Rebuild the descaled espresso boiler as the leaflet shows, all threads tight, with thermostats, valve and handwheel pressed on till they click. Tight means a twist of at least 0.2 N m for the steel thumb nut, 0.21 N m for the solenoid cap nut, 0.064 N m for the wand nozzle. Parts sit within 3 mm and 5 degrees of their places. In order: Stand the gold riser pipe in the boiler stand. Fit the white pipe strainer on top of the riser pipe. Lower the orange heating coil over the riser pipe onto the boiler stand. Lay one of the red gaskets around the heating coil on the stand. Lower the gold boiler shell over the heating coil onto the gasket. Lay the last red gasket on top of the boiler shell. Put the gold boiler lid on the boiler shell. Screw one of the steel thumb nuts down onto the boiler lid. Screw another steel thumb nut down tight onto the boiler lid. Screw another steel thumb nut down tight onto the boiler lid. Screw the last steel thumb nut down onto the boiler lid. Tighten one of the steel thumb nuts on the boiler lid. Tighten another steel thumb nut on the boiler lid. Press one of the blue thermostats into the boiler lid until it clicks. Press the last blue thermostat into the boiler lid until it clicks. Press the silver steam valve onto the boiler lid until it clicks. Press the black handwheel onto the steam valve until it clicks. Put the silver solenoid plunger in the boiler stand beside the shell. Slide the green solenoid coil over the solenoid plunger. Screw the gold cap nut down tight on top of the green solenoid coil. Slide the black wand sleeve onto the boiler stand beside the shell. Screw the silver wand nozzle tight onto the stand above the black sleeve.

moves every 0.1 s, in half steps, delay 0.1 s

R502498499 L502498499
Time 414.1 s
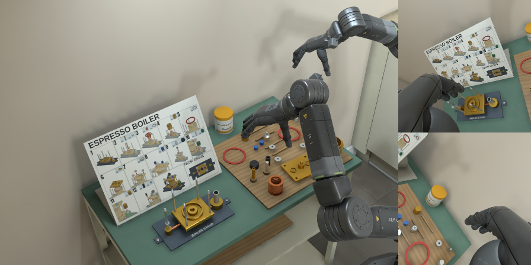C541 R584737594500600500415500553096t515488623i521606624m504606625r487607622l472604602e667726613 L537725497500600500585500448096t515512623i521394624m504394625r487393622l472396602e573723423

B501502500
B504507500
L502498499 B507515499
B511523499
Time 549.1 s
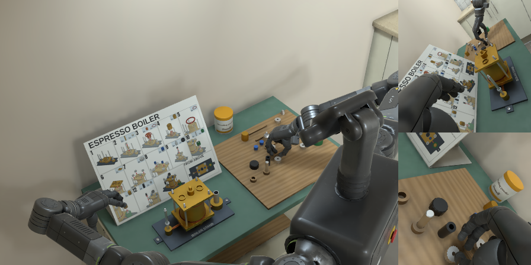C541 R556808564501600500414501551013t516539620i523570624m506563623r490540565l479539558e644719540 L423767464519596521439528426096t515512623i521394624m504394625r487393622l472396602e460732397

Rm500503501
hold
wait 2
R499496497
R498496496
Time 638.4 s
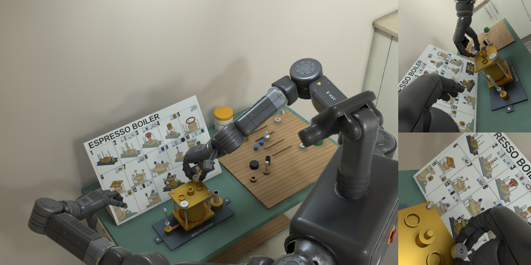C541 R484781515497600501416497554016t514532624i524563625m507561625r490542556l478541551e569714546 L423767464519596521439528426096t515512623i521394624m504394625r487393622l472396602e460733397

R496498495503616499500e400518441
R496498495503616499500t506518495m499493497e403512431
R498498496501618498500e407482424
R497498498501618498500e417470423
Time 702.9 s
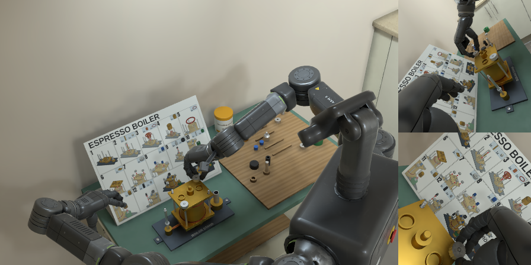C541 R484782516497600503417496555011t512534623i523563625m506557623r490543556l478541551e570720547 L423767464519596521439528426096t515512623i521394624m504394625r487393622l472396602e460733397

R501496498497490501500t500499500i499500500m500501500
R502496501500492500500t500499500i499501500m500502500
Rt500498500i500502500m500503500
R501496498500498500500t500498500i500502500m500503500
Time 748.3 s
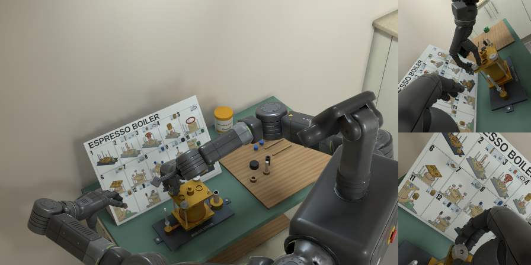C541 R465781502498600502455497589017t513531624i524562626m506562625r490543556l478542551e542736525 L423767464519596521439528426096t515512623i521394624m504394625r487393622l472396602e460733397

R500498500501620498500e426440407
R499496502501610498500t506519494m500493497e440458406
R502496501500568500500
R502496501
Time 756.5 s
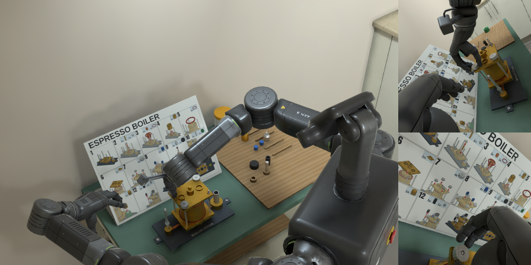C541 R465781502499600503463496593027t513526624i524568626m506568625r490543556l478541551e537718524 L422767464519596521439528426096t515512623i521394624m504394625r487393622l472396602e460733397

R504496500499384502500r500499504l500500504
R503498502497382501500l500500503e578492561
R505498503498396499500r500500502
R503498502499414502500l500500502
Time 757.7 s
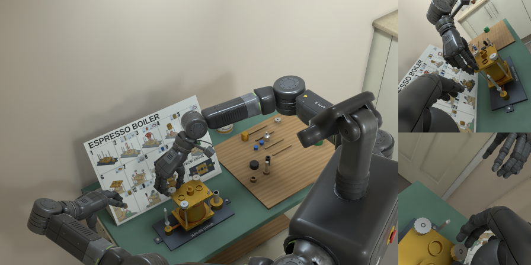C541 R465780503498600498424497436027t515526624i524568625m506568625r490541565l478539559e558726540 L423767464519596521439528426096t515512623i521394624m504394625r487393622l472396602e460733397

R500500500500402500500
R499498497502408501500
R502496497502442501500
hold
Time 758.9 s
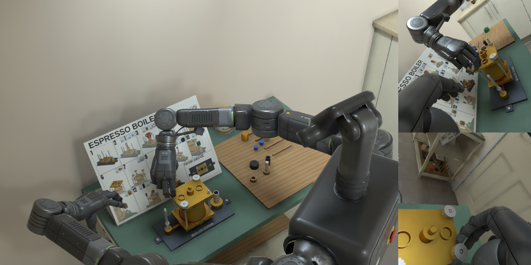C541 R465781503500600496489496401021t515529624i524565625m506564626r490540566l479539560e540731525 L422767464519596521439528426096t515512623i521394624m504394625r487393622l472396602e460733397

R503498502500508500500t500501500i499499500m500499500
R503498502500514500500t501508498i499496499m500497498r500500499l500501499
R503498502502540501500t502513496i499493498m500494496r500500497l501500497
R504498500502576501500m500494497l501500497
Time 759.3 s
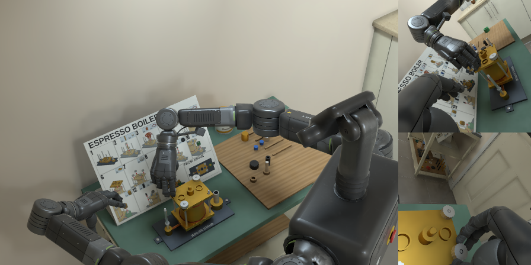C541 R465781503500600496484496401019t514530624i523565626m506563626r490540566l479539560e542732526 L422767464519596521439528426096t515512623i521394624m504394625r487393622l472396602e460733397

R504498500500596500500t502511497i499493498m500494498r500500497l501500497e580500566
R505498499499594502500t502513497i499492498m500494498r500500497l501500497
R504496498499586502500t502514496i499491498m500493498r500500497
R504496498499582502500t502516495m500492497r500500497l500500498
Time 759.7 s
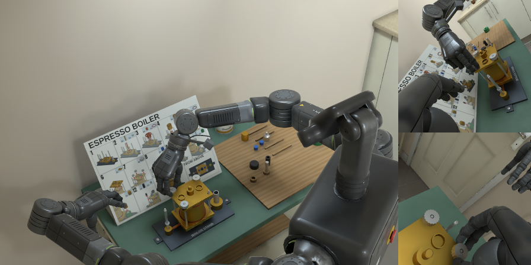C541 R465781503498600498432497427017t514532624i524564625m506562625r490540562l479539556e556732538 L423767464519596521439528426096t515512623i521394624m504394625r487393622l472396602e460733397

R504498498500578500500i498491497r500500497l500500498e522484515
R504498498500578500500t503516495l500500498
R502498497500582500500r499501498l500501498
R502498497500586500500
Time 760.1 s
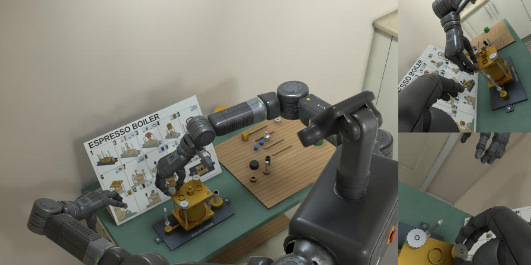C541 R465781503497600499404497474016t513532624i524563625m507562625r491540558l479539553e562729542 L422767464519596521439528426096t515512623i521394624m504394625r487393622l472396602e460733397

R502498497500590500500
R501498498500602500500t505516495r500501499l500501499
R499498497501612498500
R499498497501620498500e413512430
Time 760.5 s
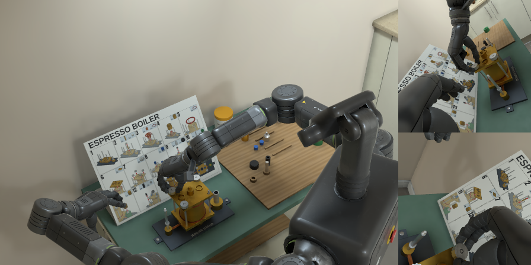C541 R465781503497600501407497537016t514532624i524563625m507562625r490541557l479540552e556730538 L423767464519596521439528426096t515512623i521394624m504394625r487393622l472396602e460733397

R499498497501620498500m499493497r500502499l500501499
R499498497503622499500e413508409
R499500497501620498500e415480406
R498498499501622498500e421450404
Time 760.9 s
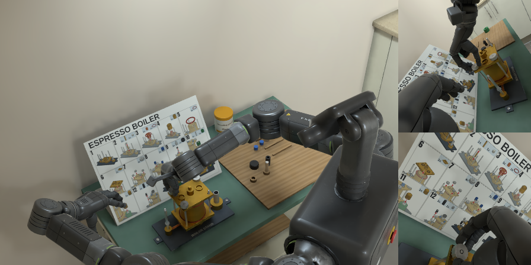C541 R465781502498600502465497594016t514531624i523563625m506561625r490543556l478542551e540733524 L423767464519596521439528426096t515512623i521394624m504394625r487393622l472396602e460733397

R498498499501620498500e431456399
R500496500501582498500
R500496500501538498500
hold
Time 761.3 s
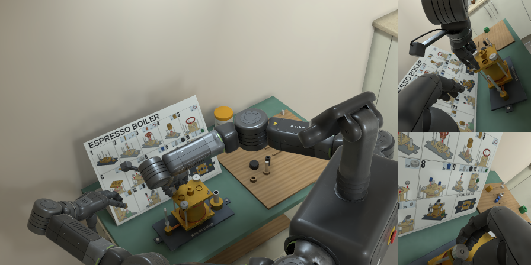C541 R465781502501600503539496592016t513532624i523563625m506562625r490543556l478542550e527726506 L422767463519596521439528426096t515512623i521394624m504394625r487393622l472396602e460733397

hold
hold
R502498501498500499500t504510497i499495498m500495498
R502498501498496499500t501502500i500499500m500499500
R503498499498484499500t500499500i500501500m500501500
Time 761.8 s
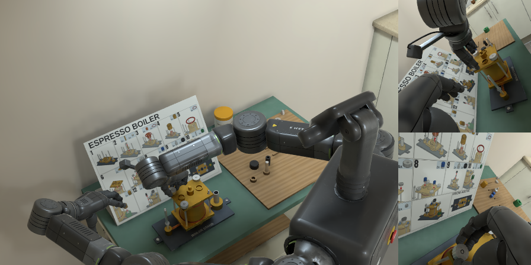C541 R465781502501600504543496590017t513531624i523563625m506562625r490543556l478542550e526727505 L423767464519596521439528426096t515512623i521394624m504394625r487393622l472396602e460733397

R503496499500466500500t500499500i500502500m500502500e510482527
R502498501500434500500t500498500i500502500m500502500e525462553
R503498499498404499500t500498500i500502500m500502500
R507498499498388499500t500497500m500502500
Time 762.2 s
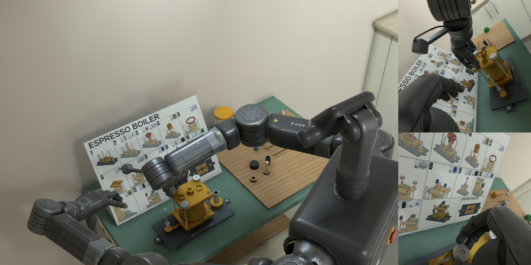C541 R464781502500600504519496598022t512529624i523565625m505565626r490543556l478542550e529723511 L422767464519596521439528426096t515512623i521394624m504394625r487393622l472396602e460733397

R507496499498384499500
R506496501500384500500m500501500
R504496500500384500500t501499500r500499504l500499503e578484574
R504498500500384500500t502500500m501501500
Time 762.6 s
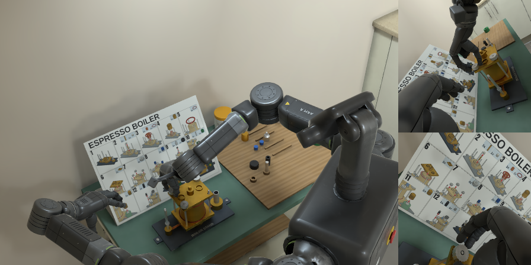C541 R465781502498600503442497582026t512526624i524567625m506567626r490543556l478542550e542719529 L422767464519596521439528426096t515512623i521394624m504394625r487393622l472396602e459733397

R504498500500386500500l501497504e574490556
R505500503499400502500t501499500r500500502l501498503
R503498502497416501500r500500502
R501498503498426499500i500501500r500500503l500500502
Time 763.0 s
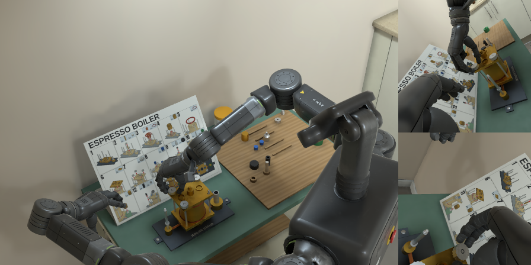C541 R465781502497600501401497516026t514527624i524567625m506568626r490542560l479539555e556716540 L423768464519596521439528426096t515512623i521394624m504394625r487393622l472396602e460733397

R499496502499428502500
R499496502499432502500r500500502l500500502
R499498502499434502500r500500502
R500498500500430500500l501500502e484554488
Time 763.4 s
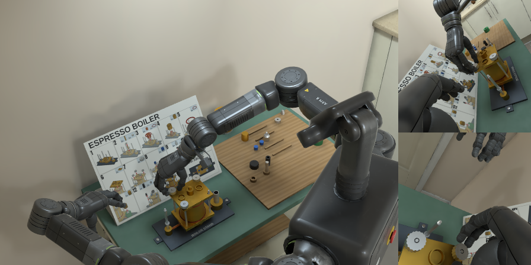C541 R465781503497600499406497466027t514526624i524568625m506568626r490542563l478539557e560717542 L422767464519596521439528426096t515512623i521394624m504394625r487393622l472396602e460733397

R502498501500422500500e474578476
R503498499499414502500r500499501e460582461
R503500499499408502500l500500501
R501500498500400500500r500499501
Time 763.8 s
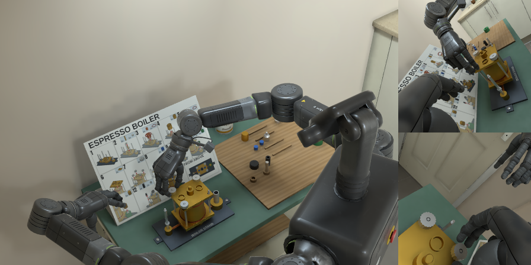C541 R465781503498600497436497423027t514526624i524568625m506568626r490541565l479539559e555730538 L422767464519596521439528426096t515512623i521394624m504394625r487393622l472396602e460733397

R501496498502416501500r500499501
R502496497502456501500
R502496501502488501500
R503496502
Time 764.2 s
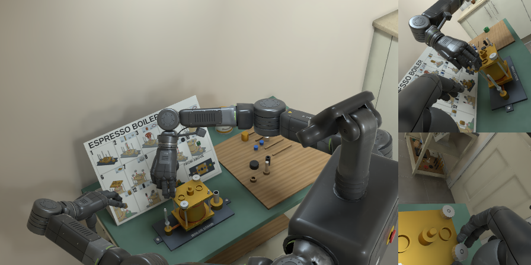C541 R465781503500600496484496401027t514526624i524568625m506568626r490540566l479539560e542732527 L422768464519596521439528426096t515512623i521394624m504394625r487393622l472396602e460733397

hold
hold
hold
Rt501504500i500496500m500494499
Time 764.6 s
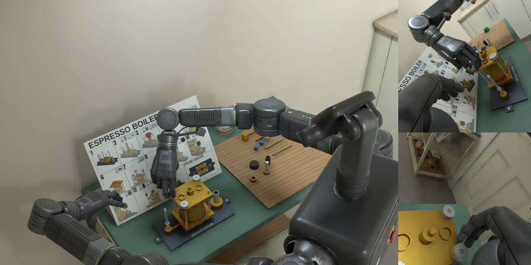C541 R465781503499600496485496401027t514526624i524568625m506568626r490540566l479539560e542732526 L423767464519596521439528426096t515512623i521394624m504394625r487393622l472396602e460733397

hold
R504498500500502500500i500496500m500494500
R504498500500504500500t500503500i500495500m500501500
R503498502500510500500t500499500i500499500m500499500
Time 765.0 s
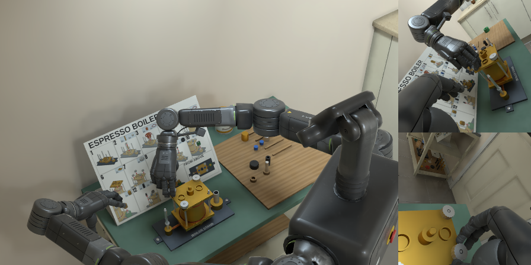C541 R465781503500600496484496401021t515529624i524565625m507563625r490540566l479539560e542732526 L422767464519596521439528426096t515512623i521394624m504394625r487393622l472396602e460733397

R503498502500522500500t501506498i500498499m500496498r500500499l500500499
R503498502500556500500t501511497i499496498m499493497r500500497l501500497
R504498500500588500500i499495498
R504498500499598502500t501511497i499494498r500500497l501501497
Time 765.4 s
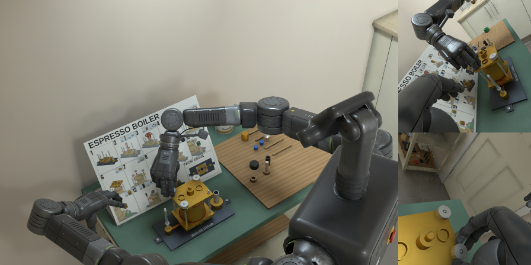C541 R465781503499600497466497406018t515530624i524564625m506562625r490540565l479539558e547733531 L422767464519596521439528426096t515512623i521394624m504394625r487393622l472396602e460733397

R505498499499590502500t501512497i499492498m500494498r500500497l501500497e556482543
R503498499500584500500t502513496m500493498
R504498498500580500500t502514496i498491498r500500497l500500498e524480518
R504498498500580500500r500500497l500500498
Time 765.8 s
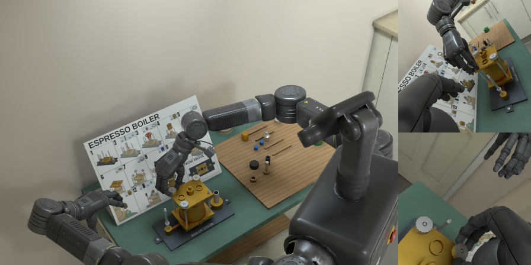C541 R465781503498600498416497446016t514532624i524563625m506562625r491540561l480539555e560730541 L423767464519596521439528426096t515512623i521394624m504394625r487393622l472396602e460733397

R502498497500580500500t502512497i498493498
R501498498500584500500t503514496i498492497r499501498l500501498
R501498498500590500500
R501498498500600500500m500493497
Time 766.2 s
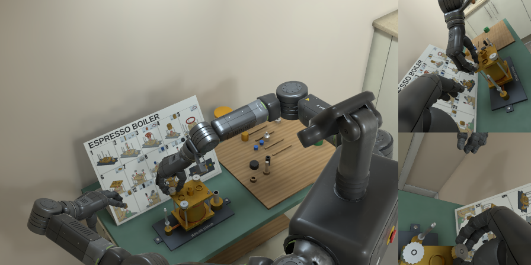C541 R465781503497600500400497500016t514531624i524563625m506562625r491540558l479539553e560729541 L422767464519596521439528426096t515512623i521394624m504394625r487393622l472396602e460733397

R501498498500610500500r500501499l500501499
R499498497500616500500e421512437
R499498497501618498500
R498498499501618498500r500502499l500501500e414510412
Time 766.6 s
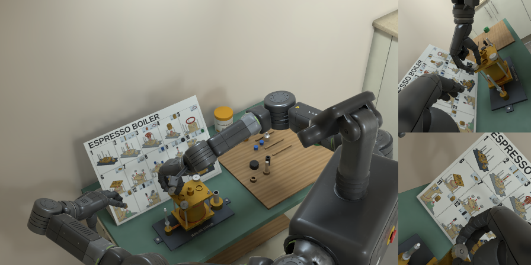C541 R465781502497600501426497567016t514531624i523563625m506561625r490541557l479541551e549732533 L423767464519596521439528426096t515512623i521394624m504394625r487393622l472396602e460733397

R499500497501616498500e419484412
R501500498501618498500e421454409
R500498500501618498500e430458405
R500496500501590498500
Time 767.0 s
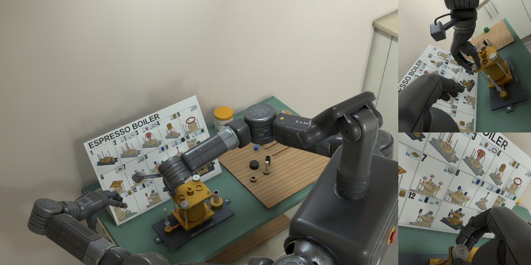C541 R465781502499600503499497600016t513531624i523563625m506562625r490543556l478542551e533729516 L423767464519596521439528426096t515512623i521394624m504394625r487393622l472396602e460733397

R503498499499546497500
R503498499498512499500
Rt508514496i499493498m500492497
hold
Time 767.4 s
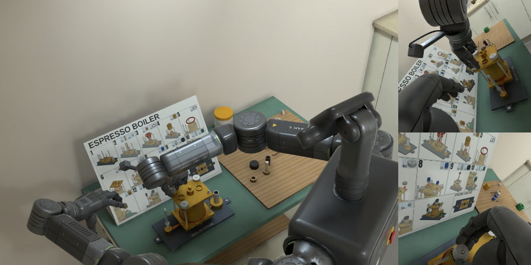C541 R465781502501600503539496592016t511532624i523562625m506562625r490543556l478542551e527728506 L422767464519596521439528426096t515512623i521394624m504394625r487393622l472396602e460733397

hold
hold
hold
hold
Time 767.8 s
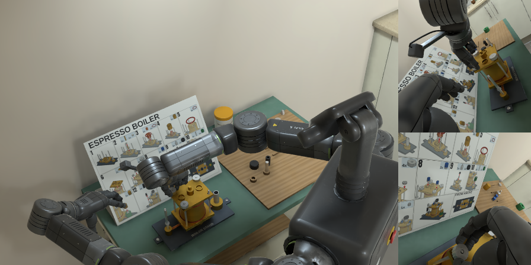C541 R465781502501600503539496592016t514531624i524563625m506562625r490543556l478542551e527728506 L422767464519596521439528426096t515512623i521394624m504394625r487393622l472396602e460733397

Rt503507498i499496499m500496499
R502498501500496500500t499500500i500499500m500500501
R502498501500484500500t500499500i500501500m500501500e505490512
R502498501500466500500t500499500i500502500m500502500
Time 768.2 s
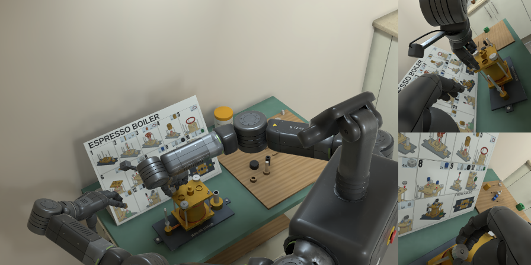C541 R465781502501600504538496592018t513531624i524563625m506563626r490543556l478542551e527727507 L422767464519596521439528426096t515512623i521394624m504394625r487393622l472396602e460733397

R502498501497432501500t501498500i500502500e528464555
R503500502498400499500t500497500i500503500m500503500
R508500502498384499500i500502500m500502499
R509500500500382500500
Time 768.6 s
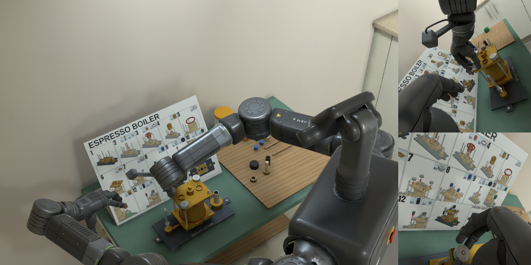C541 R464781502500600504494496600023t514528624i524566625m506565626r490543556l478542551e533722517 L422767464519596521439528426096t515512623i521394624m504394625r487393622l472396602e460733397

R506498501499382502500t500499500r500499501l500499501
R504498500500382500500t501499500m500501500r500500503l500500503e583488577
R503498502500386500500r500500503
R505498503500390500500t499497500r500500503l500500502e568490550
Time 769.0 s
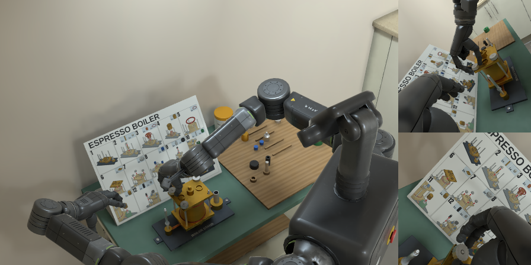C541 R465781502498600502422497562024t515528624i524567625m506567625r490542557l478541552e548719534 L422767464519596521439528426096t515512623i521394624m504394625r487393622l472396602e460733397

R504498505499402502500t498496501
R502498504497420501500i500501500r500500502l500499501
R501498503497430501500r500500502l500500502
R498498503499434502500
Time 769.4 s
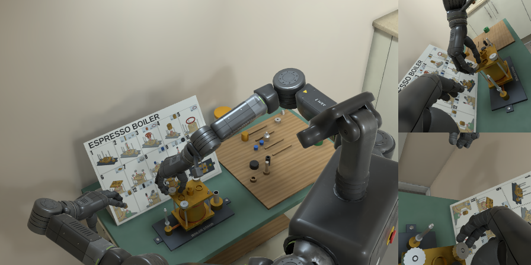C541 R466781503497600500400497498028t514525624i524567625m506568625r490542560l478541554e559717542 L423767464519596521439528426096t515512623i521394624m504394625r487393622l472396602e459733397

R498496503499436502500t500501500r500499502l500500502
R499496502499434502500
R501498498499432502500m501500500e483560486
R501498498502424501500r500499502l501498502e468582471
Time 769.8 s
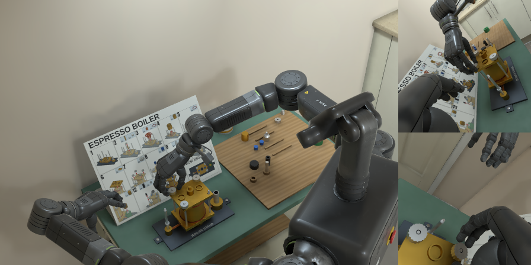C541 R465781503497600498412497453028t515525624i524568625m506568625r490541563l478541557e559721542 L422767464519596521439528426096t515512623i521394624m504394625r487393622l472396602e459733397

R500498500502410501500r500499503l501498502e448584450
R500500500500404500500r500500502l501499502
R501500498500406500500r500500501
R501498498502410501500t500499500
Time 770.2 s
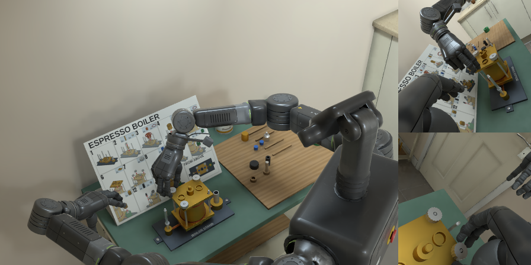C541 R465781503499600497453496412027t515526624i524568625m507568625r490541565l479539559e550735533 L423767464519596521439528426096t515512623i521394624m504394625r487393622l472396602e460733397

R501496498502432501500
R503496499500466500500
hold
hold
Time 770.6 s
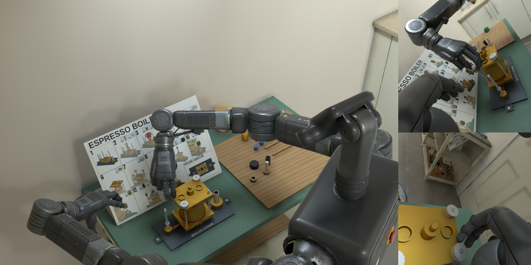C541 R464781503500600496498496400028t515525624i524568625m507568625r490541566l479539559e537732521 L422767464519596521439528426096t515512623i521394624m504394625r487393622l472396602e460733397

R503498502502500501500
Rt500504500i500497500m500497500
Rt500505500i500496500m500496500
R504496500t500505500i500496500m500496500
